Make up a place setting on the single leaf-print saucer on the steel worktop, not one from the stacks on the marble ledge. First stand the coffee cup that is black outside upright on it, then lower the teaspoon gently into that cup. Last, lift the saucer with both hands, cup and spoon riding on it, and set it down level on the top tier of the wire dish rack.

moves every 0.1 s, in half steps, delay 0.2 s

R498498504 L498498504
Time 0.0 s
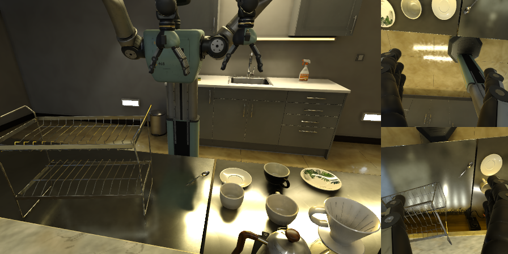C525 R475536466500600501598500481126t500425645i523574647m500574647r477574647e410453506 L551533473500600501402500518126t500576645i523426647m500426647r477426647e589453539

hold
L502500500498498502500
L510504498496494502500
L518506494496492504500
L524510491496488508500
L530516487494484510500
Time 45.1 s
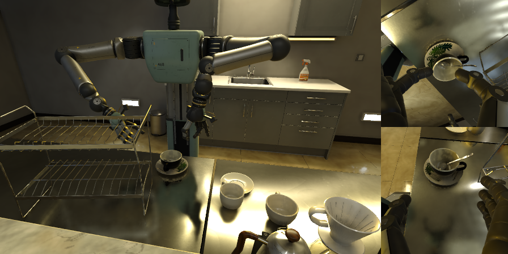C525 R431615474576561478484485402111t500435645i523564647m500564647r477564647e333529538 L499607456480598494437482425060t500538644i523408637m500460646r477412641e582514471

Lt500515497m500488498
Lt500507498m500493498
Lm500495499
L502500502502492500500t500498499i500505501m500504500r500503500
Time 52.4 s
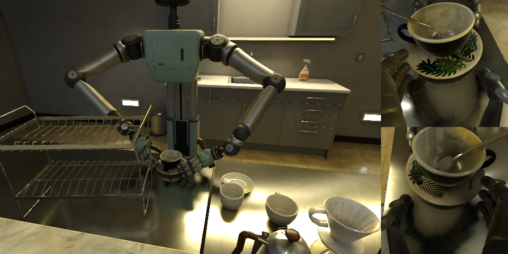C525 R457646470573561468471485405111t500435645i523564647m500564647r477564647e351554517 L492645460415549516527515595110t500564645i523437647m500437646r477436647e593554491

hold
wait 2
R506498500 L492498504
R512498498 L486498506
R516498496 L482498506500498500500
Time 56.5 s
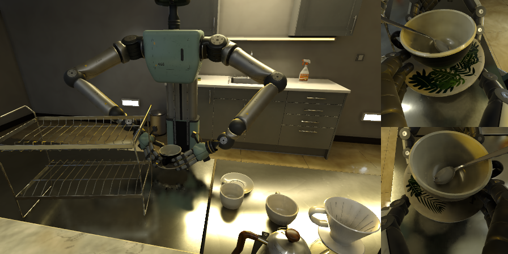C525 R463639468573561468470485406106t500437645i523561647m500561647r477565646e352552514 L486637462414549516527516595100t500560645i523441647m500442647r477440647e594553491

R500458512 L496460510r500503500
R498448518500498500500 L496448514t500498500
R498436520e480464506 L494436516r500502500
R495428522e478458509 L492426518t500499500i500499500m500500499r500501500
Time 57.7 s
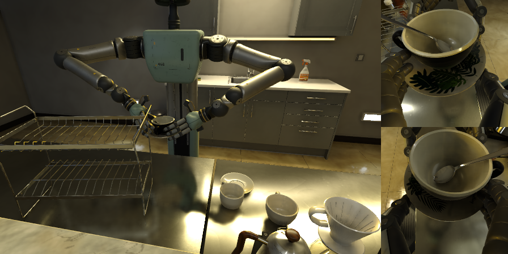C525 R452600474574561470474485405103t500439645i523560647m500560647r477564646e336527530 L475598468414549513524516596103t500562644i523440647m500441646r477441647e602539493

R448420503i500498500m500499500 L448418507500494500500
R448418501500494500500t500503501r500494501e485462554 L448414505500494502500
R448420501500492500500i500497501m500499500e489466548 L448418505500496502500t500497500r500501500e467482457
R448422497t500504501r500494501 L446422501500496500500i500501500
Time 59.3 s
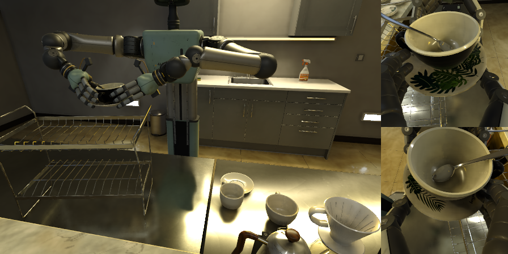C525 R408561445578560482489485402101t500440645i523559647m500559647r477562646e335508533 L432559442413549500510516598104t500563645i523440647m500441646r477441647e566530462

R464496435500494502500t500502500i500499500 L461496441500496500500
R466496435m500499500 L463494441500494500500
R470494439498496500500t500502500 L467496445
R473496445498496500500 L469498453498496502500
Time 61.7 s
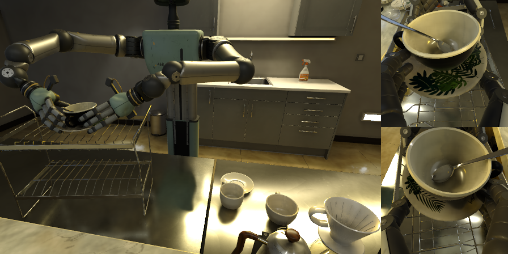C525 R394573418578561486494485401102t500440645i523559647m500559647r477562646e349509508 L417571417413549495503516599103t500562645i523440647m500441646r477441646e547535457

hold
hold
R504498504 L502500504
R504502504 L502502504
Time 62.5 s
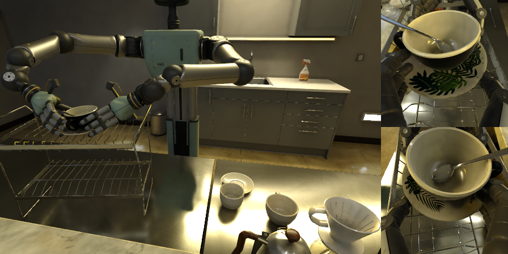C525 R394575418578561486494485401102t500440645i523559647m500559647r477562646e349510508 L417574417413549495504516599103t500562645i523440647m500441646r477441646e547536458

R506504504 L502504504
R504506504 L502504504
R504506504 L502506504e494496498
R504506504 L502506504
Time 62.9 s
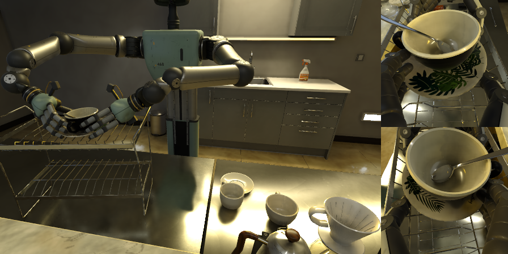C525 R394577418578561486494485401102t500440645i523559647m500559647r477562647e349511508 L417576417413549495504516599103t500562645i523440647m500441646r477440646e547537458

R506504502 L502504502
R504496504 L504496502
hold
L504494502
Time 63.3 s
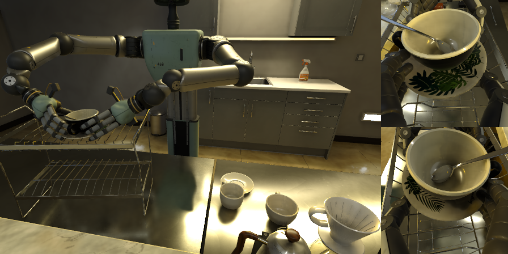C525 R393578418578561487495485401103t500439645i523559647m500559647r477561647e350511507 L417577417413550495504516599103t500562645i523440647m500441646r477440646e547537458

L502498504
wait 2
R506496502
L502498502
L502502502
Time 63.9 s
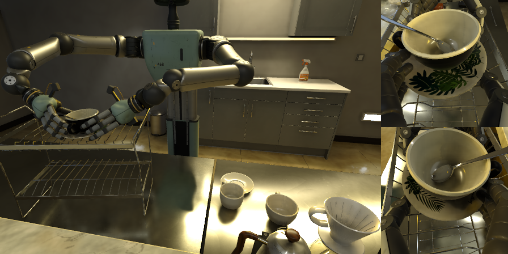C525 R394578418578561486494485401103t500439645i523559647m500559647r477561647e350511507 L417577417413549495504516599103t500562645i523440647m500441646r477440646e547537458

L502502502
L500502502498500500500
R504498504 L502498504500500500500
L504498504500500500500
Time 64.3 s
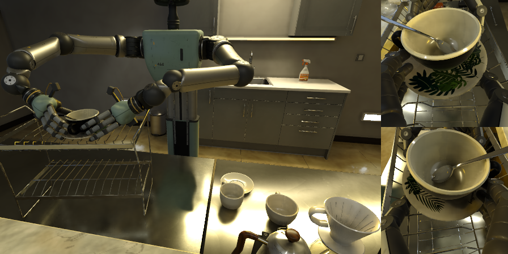C525 R394578418578561486494485401103t500439645i523559647m500559647r477561647e350511507 L417577417413549495503516599103t500562645i523440647m500441646r477440646e547537458

hold
L502496502
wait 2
R504496502t500501501i500501500 L502496502498500500500r500501500
Rt500499501i500503500m500502500r500500501 L502496500t500501500i500498500m500498500r500498500
R502496500t500495500i500506500m500505500r500503500 L504498500t500504500i500496500m500494500r500495500
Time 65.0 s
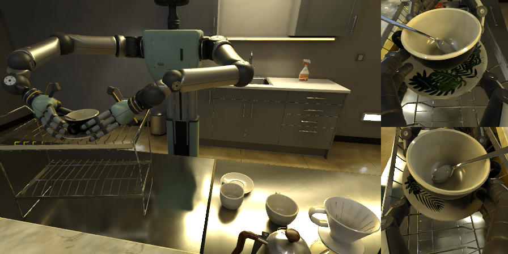C525 R393578418578561486494485401103t500439645i523559647m500559647r477561647e350511507 L417577417413549495503516599103t500562645i523440647m500441646r477440646e547537458

R500496500t500494500i500506500m500506500r500504500 L506496500t500505500i500495500m500493500r500494500
R498494502t500494500r500504500 L510496500t500505500r500495500
R494494504 L512492502t500504500r500496500
R490488504t500499500i500501500r500502500 L514488504t500502500
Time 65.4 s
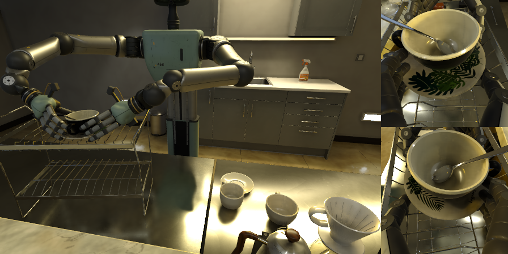C525 R393577417578561486494485401114t500433645i523565647m500565647r477565647e350511507 L417577417413549495503516599114t500567645i523435647m500435647r477435646e547537458

R488480506 L516480504
R490466506r500499500 L518464504t500499500
R490454506r500499500 L518450506t500499500
R486448510 L524444507r500501500
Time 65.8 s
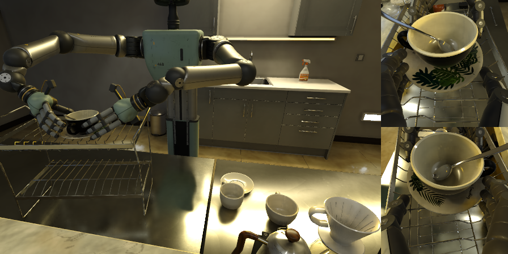C525 R390572418578561486494485401116t500433645i523566647m500566647r477566647e350509507 L421571417413549495503516599116t500568645i523434647m500434647r477432646e550535458

R474444517 L536444513
R455446529 L559448521r500501500e550472509
R443456539 L575460530500502500500r500501500
R441462539 L577464530
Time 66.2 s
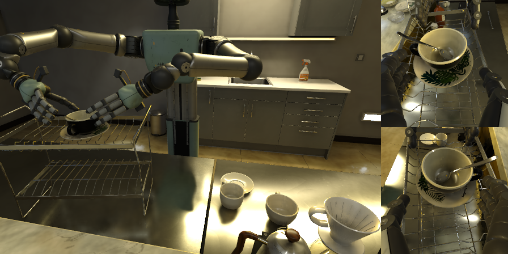C525 R383562421578561486494485401116t500432645i523566647m500566647r477566647e349502511 L428561419413549495503516599115t500568645i523434647m500434647r477433646e558530459

R453470535 L563472526
R465480525 L546482519
R476488517 L530490513
R490494508 L514494506
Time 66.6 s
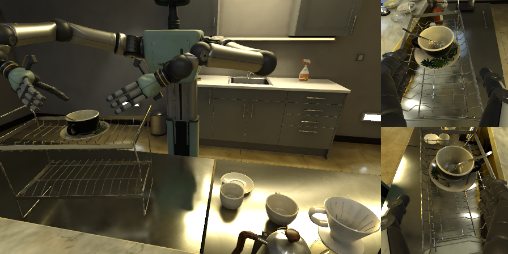C525 R372556428578561486494485401116t500432645i523566647m500566647r477566647e347497515 L441555425413549495504517599116t500568645i523434647m500434647r477434646e571528464

hold
hold
hold
hold
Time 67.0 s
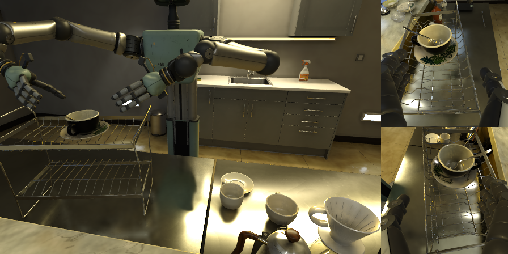C525 R370555429578561486494485401116t500432645i523566647m500566647r477566647e347496515 L443555425413549495504516599116t500568645i523434647m500434647r477434646e572527465

hold
R504498504 L504498504
R506498504
L504496502
R504498504
L504498502
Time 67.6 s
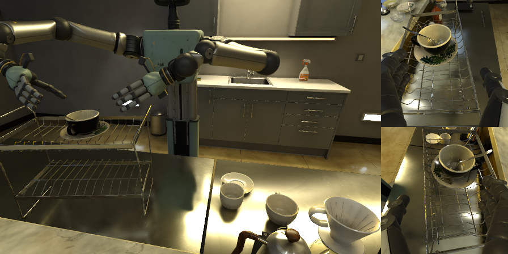C525 R371555429578561486494485401116t500432645i523566647m500566647r477566647e347496515 L443554425413549495504516599116t500568645i523434647m500434647r477434646e573527465

hold
hold
hold
hold
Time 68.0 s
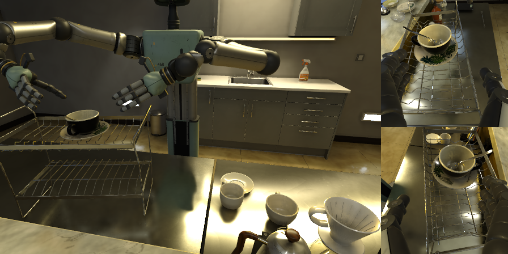C525 R371555429578561486494485401116t500432645i523566647m500566647r477566647e347496516 L443554425413549495504516599116t500568645i523434647m500434647r477434646e573527465

hold
hold
hold
hold
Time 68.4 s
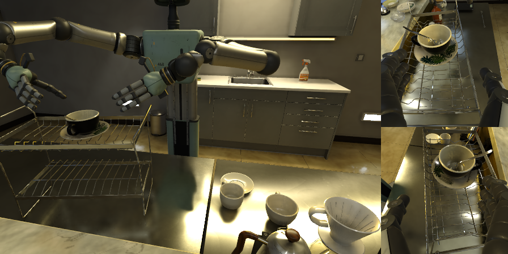C525 R371555429578561486494485401116t500432645i523566647m500566647r477566647e347496516 L443554425413549495504516599116t500568645i523434647m500434647r477434646e573527465

done
